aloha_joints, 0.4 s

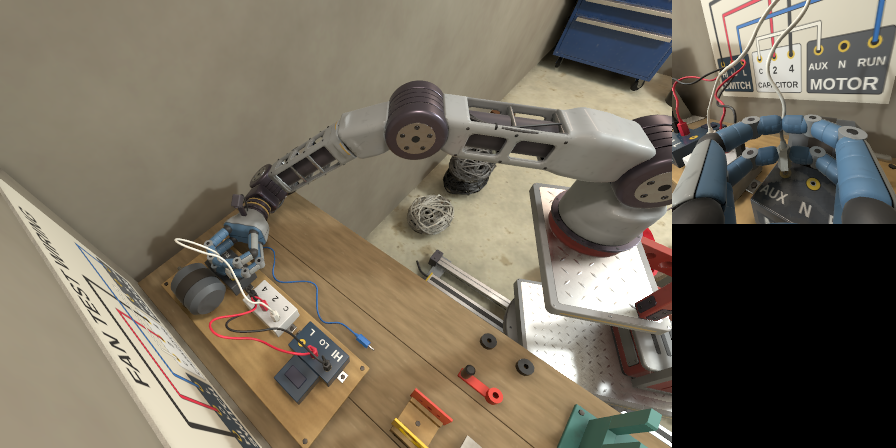R joints -5 76 52 95 87 -37, 1027 316 92, 1 100 4, 100 -1 -4, 0, tips 19 -8 129, 18 5 130, -18 12 129, -18 -13 129. Torso joints 395. Base. Camera 711 554 655, 18 -57 -80, -97 -24 -5
[-0.089, 1.331, 0.912, 1.659, 1.517, -0.639, 0.00, 0.019, -0.008, 0.129, 0.018, 0.005, 0.130, -0.018, 0.012, 0.129, -0.018, -0.013, 0.129, 0.395, 0.000, 0.000, 0.000]

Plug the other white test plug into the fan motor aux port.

[-0.089, 1.340, 0.907, 1.658, 1.517, -0.640, 0.00, 0.019, 0.000, 0.125, 0.018, -0.007, 0.122, -0.018, 0.003, 0.124, -0.018, -0.003, 0.123, 0.395, 0.000, 0.000, 0.000]
